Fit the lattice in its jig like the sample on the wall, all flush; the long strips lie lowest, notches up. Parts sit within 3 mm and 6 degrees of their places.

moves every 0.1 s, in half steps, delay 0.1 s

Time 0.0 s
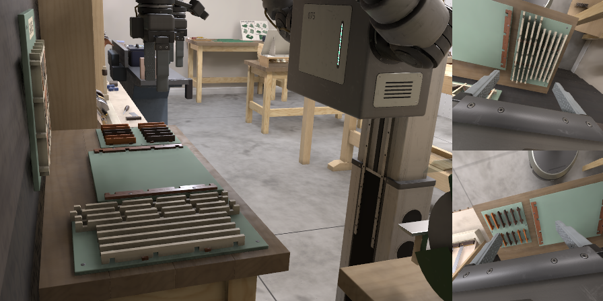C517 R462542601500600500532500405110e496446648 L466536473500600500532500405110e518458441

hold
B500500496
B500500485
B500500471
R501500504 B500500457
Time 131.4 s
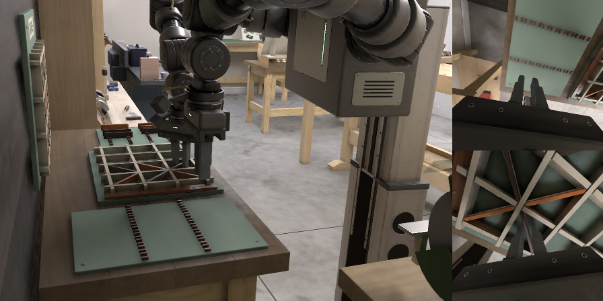C517 R472603542500600499411500545018e458504593 L489574454500600500468500595015e519483406

R482450522500506500500
R461460551500514500500
R442478578500522500500
R432492592499528498500
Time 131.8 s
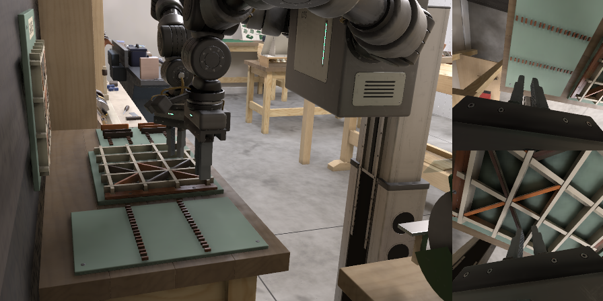C517 R467595548499600499413500550018e458498600 L490574454500600500468500595015e519483406

R426498595499530498500e509492591
R428500595500530500500
R430498592502530501500
R430498594502530499500
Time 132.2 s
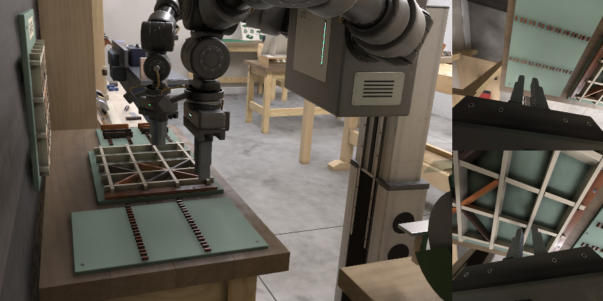C517 R453594567500600499425501567018e459496619 L489574455500600500468500595015e519483406

R430500594500530500500
R429502597500530500500
R428500595500530500500
R428500593501530502500
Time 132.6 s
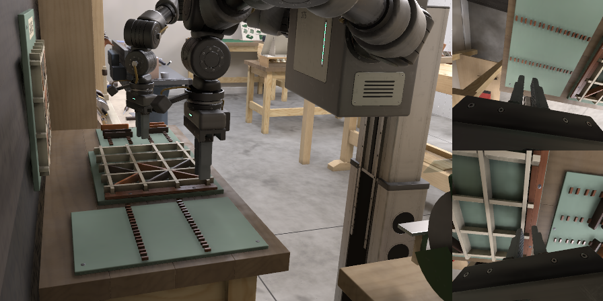C517 R439594586501600499441501581018e463497634 L489574455500600500468500595015e519483406

R428498593501530502500e515500535
R428500595502530501500e509502522
R433500589502528499500e507502515
R441506581500524500500
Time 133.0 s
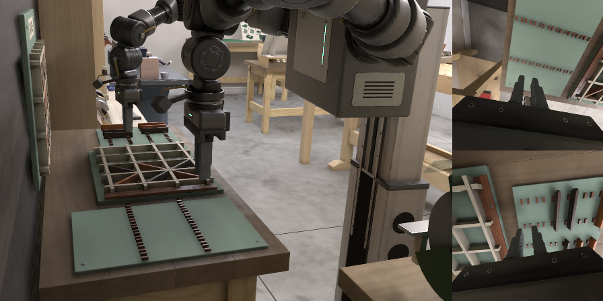C517 R424594605500600500459500591018e465498641 L489574454500600500468500595015e519483406

R452514563501516502500
R467520541501510502500
R483520520
hold
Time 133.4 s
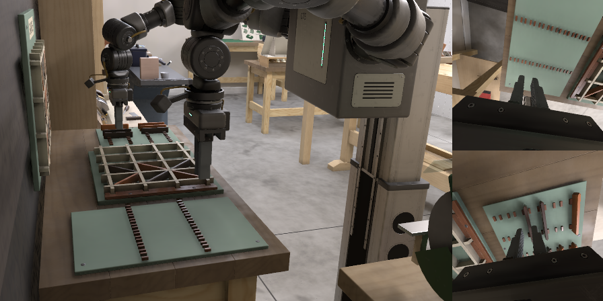C517 R416597616500600499469501595018e465501642 L489574455500600500468500595015e519483406

hold
hold
hold
R501518502
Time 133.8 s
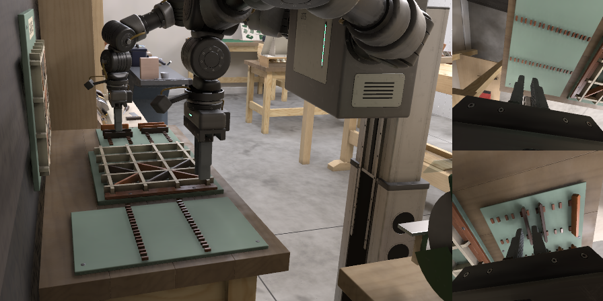C517 R415598616500600500469500595018e465502641 L489574454500600500468500595015e519483406

R499534502
R498534501
R498520501
hold
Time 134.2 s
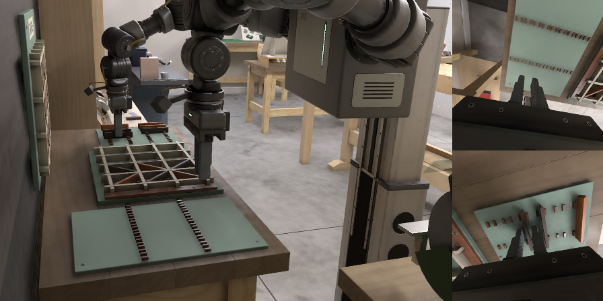C517 R415603617500600500469500595018e465505640 L489574454500600500468500595015e519483406

hold
R502500499
R502500499500498500482
hold
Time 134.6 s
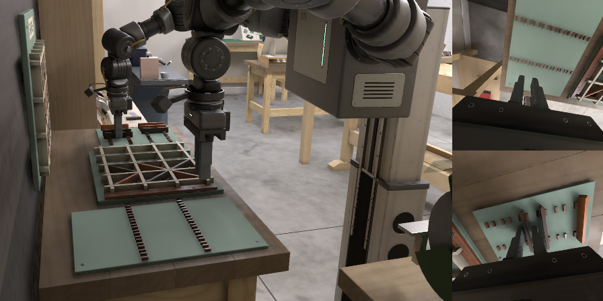C517 R415604617500600500468500595018e465505640 L489574454500600500468500595015e519483406

hold
hold
hold
hold
R500486500
